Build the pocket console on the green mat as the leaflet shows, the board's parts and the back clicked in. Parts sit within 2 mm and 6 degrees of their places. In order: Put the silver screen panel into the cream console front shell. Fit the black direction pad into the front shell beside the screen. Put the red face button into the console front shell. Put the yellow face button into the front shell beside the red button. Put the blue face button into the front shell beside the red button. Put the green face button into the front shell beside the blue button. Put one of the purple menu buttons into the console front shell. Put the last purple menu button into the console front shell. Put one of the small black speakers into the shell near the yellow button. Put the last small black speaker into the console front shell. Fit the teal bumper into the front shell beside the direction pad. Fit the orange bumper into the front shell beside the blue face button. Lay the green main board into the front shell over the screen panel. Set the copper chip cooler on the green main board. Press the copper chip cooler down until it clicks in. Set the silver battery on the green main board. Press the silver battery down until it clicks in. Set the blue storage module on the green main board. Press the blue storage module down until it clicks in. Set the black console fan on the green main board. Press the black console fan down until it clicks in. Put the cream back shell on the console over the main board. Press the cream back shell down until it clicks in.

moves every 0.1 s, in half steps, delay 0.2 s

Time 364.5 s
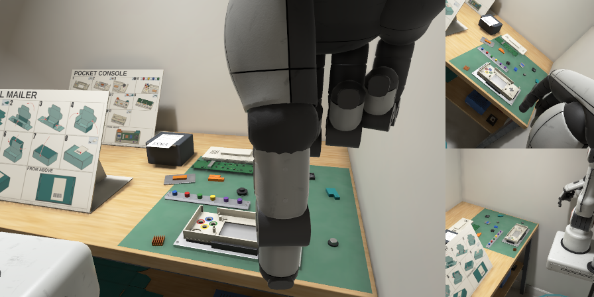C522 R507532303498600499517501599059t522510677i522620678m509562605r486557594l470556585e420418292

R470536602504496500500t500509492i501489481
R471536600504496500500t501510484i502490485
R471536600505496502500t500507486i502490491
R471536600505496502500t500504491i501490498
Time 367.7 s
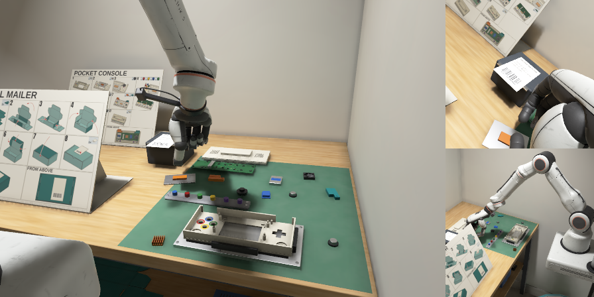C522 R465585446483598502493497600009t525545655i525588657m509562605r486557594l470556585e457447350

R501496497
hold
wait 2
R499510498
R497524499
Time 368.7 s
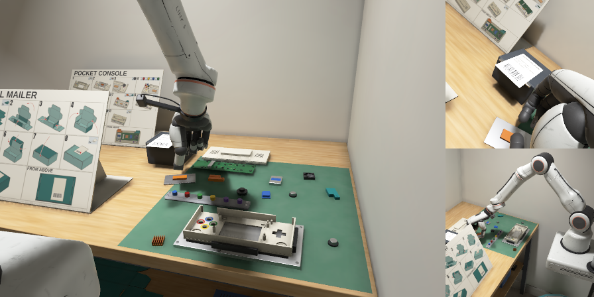C522 R465590446483598501493497600009t525545655i525588657m509562605r486557594l470556585e458449352

R497530499
R499524498
R501512497
R501502497
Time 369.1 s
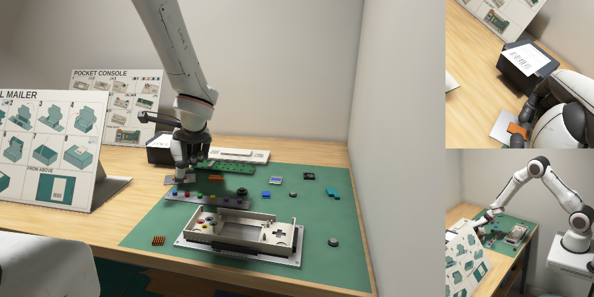C522 R465599447483599502493497600009t525545655i525588657m509562605r486557594l470556585e459455356

R499502498
hold
R499500498t499503501i500497500
R500496500t500505501i501495500
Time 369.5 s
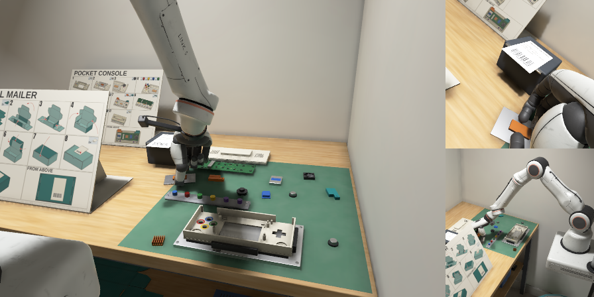C522 R465600447483599502493497600009t525545654i525588657m509562605r486557594l470556585e459456357

R502494499i501495500
R502494499t500503500i501494500
Rt499503500i500494500
Rt500499499i500499499
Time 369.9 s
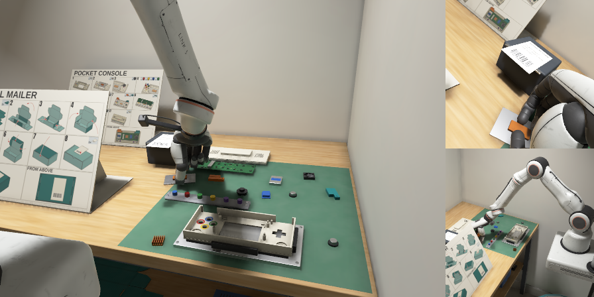C522 R465600447483599502493497600002t525550655i526583657m509562605r486557594l470556585e459456357

R499498498t500503497i500497497m500500498r500500498l501500498
Rt501504497i501496497m500499495r500500496l501500496
Rt501506498i501494498r500500496
Rm500500495r500500496l501501496
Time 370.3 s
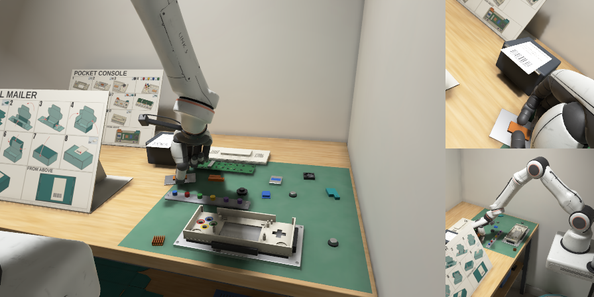C522 R465600447483599502493497600002t524549655i526582657m509562603r486557592l470556583e459456357

R499494498t501507497i501493497m500500495r500500496l501501496
R499482498t501509496i501492496r500500496
R501468497m500500496r500501496l500501497
R509454484499504498500m500500496r499501496l500501497
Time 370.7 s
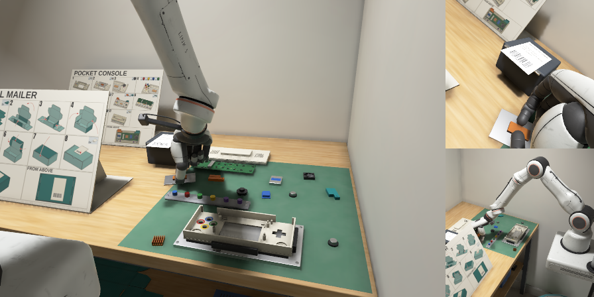C522 R465598447483599502493497600002t525549655i526582657m509561596r486557587l470557578e459455356

R520450464499508498500
R534460439500510500500m500501496r499501497l500501497
R545480420499512503500
R551492411498514501500m500502498r500502498l500501498
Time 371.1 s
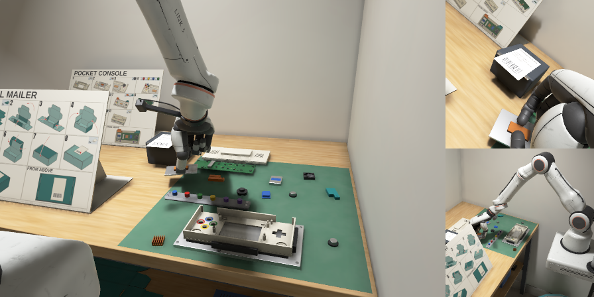C522 R469589440484599503498496600002t525549655i526582657m509562592r486558583l469558575e458446348

R550498409498512501500
R549500407498512501500m500501499r500502498
R552500408498512501500
R552500408498512501500
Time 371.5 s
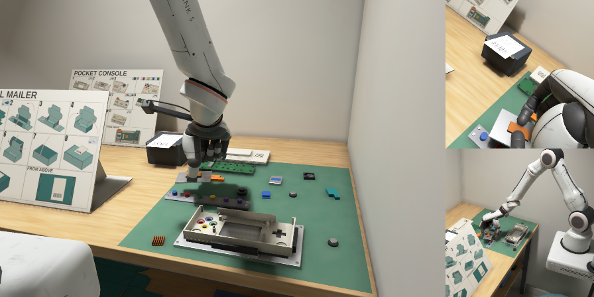C522 R479588423484599505507496600003t525549655i526582657m509563590r486560581l469559573e462441341

R550502409498512501500
R549502407497512499500
R551500407497514499500
R551500407498514501500
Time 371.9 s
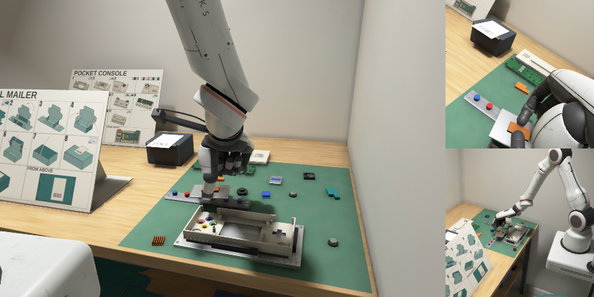C522 R492588401484599507518496598003t525549655i526582657m509564589r486560580l469559573e468436328

R549502412498512501500
R541510425497510499500
R532516444497508499500
R517516467
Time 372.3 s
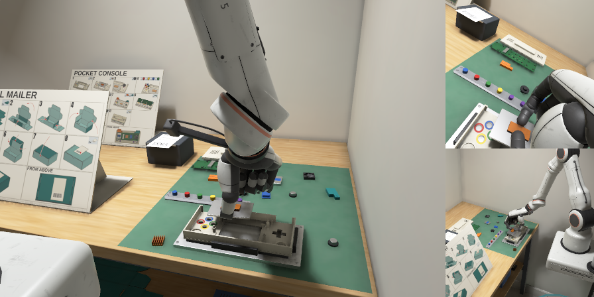C522 R503588383485599509527496596003t525549655i526582657m509564589r486560580l469559573e473434319

R504512490
hold
R498502501
hold
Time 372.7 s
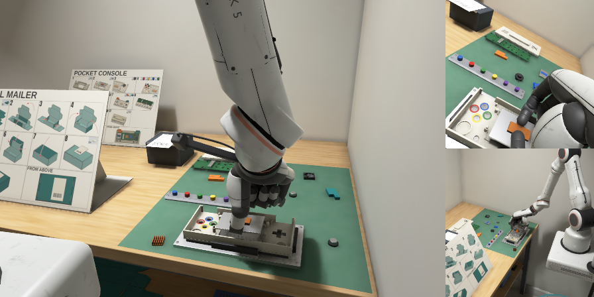C522 R505591379485599508529497596003t525549655i526582657m509564589r486560580l469559573e476436318

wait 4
R497498499
hold
hold
hold
R500500500501502504500
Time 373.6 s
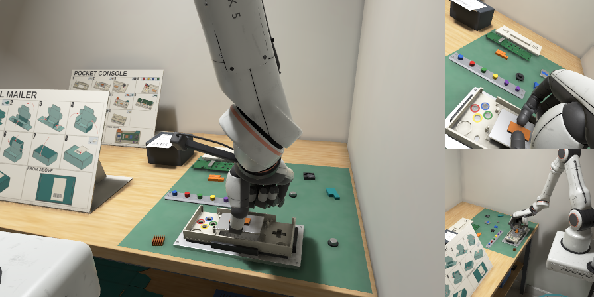C522 R505591379485599508529497596003t525549655i526582657m509564589r486560580l469559573e475436318

R501500502503504507500
R500504500
R500510500
R500512500
R500508500
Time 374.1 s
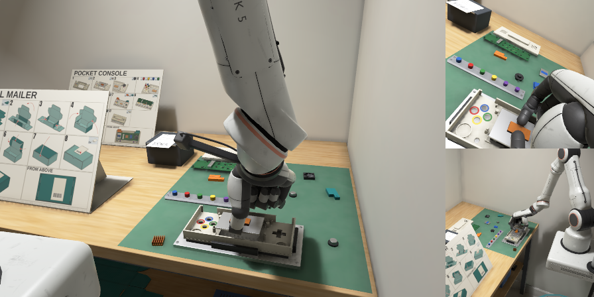C522 R505592379482598509531497595003t525549655i526582657m509564589r486560580l469559573e477437319

R499506498
R497506499
hold
hold
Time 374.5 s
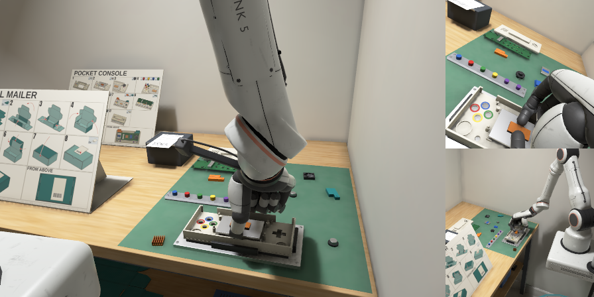C522 R505594379482598509531497595003t525549655i526582657m509564589r486560580l469559573e479438320

hold
R499500498
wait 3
Rt501504498i501496498
Rt501500500i500499500
Rt500499500i500501500
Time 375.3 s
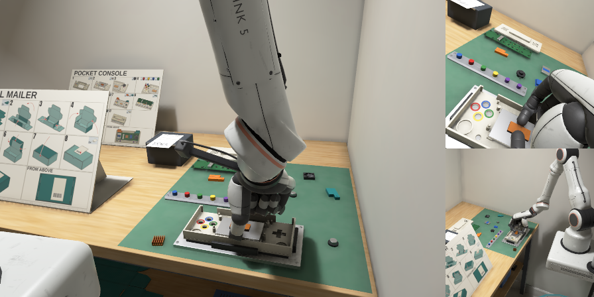C522 R505595379482598509531497595003t525549655i526582657m509564589r486560580l469559573e479438320

Rt500498500i500502500
Ri500503500
Rt500498500
hold
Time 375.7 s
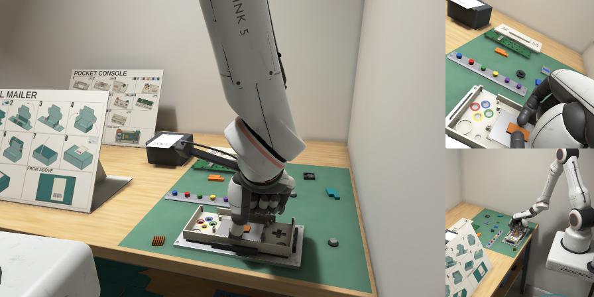C522 R505595379482598509531497595005t525548655i526583657m509564589r486560580l469559573e479438320

hold
R499490498t499498500
R499476498
R500470515499496498500t500501500i500501500m500499505r500499502l501498503
R501476540499486496500t500502500m500499508r500499505l501497504
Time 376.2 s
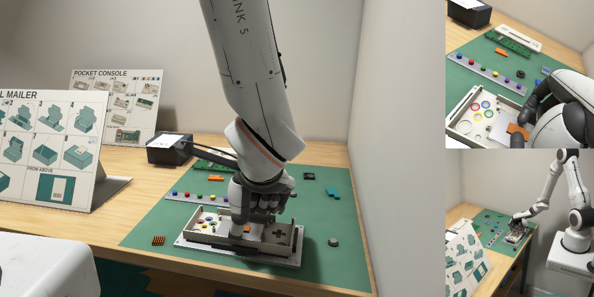C522 R505593379482598509531497595007t525546655i525585657m509564589r486560580l469559573e477437319

R502486566497476493500t500503500m500499508r500496507l501497508
R505496582497472488500m500500509r500498509l500500505
R506500590499470487500i500499499m500500508l500500503
R505500593500468489500m500499505r500501505l501500502
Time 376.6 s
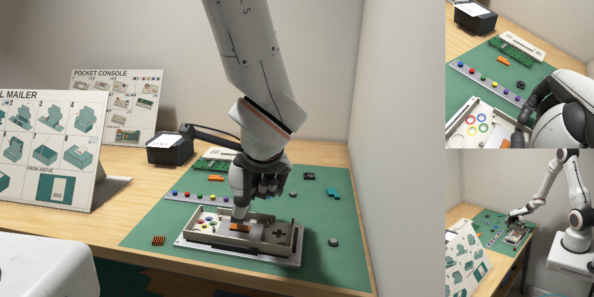C522 R506589389486599505518497598005t525548655i525586657m509562598r486557586l469556579e475438324

R506500590502468488500m500500503r500500503l501500502
R506502592503468486500l500500502
R504502585504472488500r500500501l500500502
R502502570504476490500
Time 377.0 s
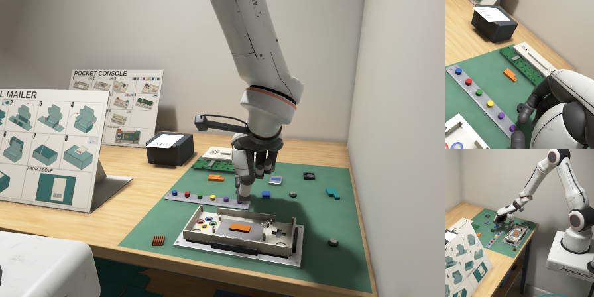C522 R507590407493600502496498600004t525548655i526585657m509561604r486557592l470556582e475443332

R503502546504484494500l501499502
R502500521
R501498504504500499500
hold
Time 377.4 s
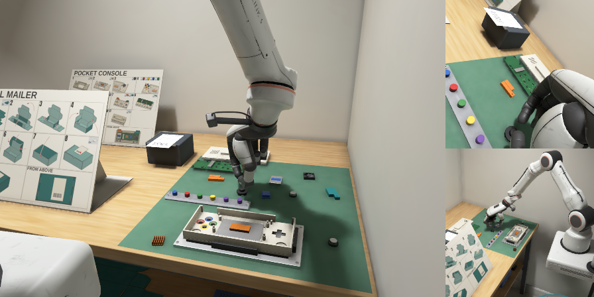C522 R509591424500600502478498597004t524548655i526585657m509562605r486557593l470555584e476450341

hold
hold
R499516496
R499534496
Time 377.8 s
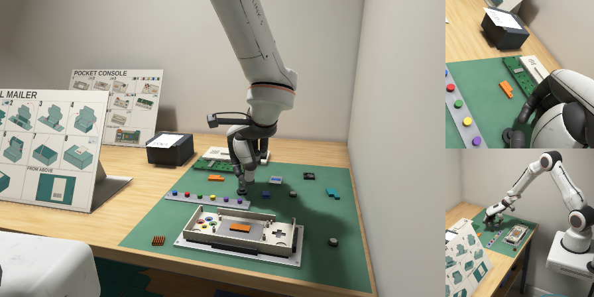C522 R509591424500600503478497597004t524548655i526585657m509562605r486557593l470555585e476450341

R499534498
R499520498
R499506498
hold
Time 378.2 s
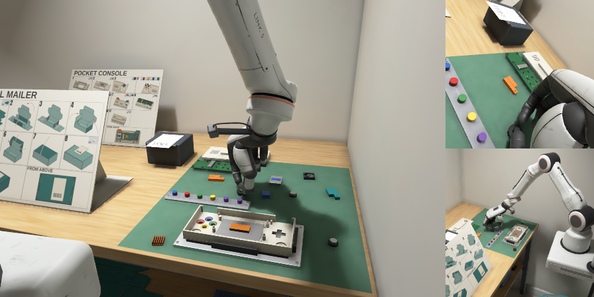C522 R509597424500600503478497598004t524548655i526585657m509562605r486557593l470555585e478454343

hold
hold
Rt500505500i500495500
hold
Ri501495500
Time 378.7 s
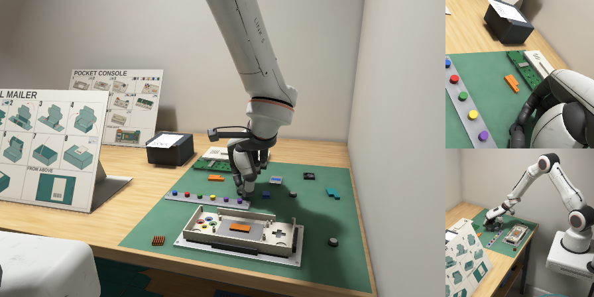C522 R509598424500600503478497598002t524549655i525584657m509562605r486557593l470555585e478454343

Rt500503500i501495500
Rt500501498i500498498l500500499
Rt500504497i500496497m500500496r500500496l500501497
Rt501507495i501494496m500499495l501501496
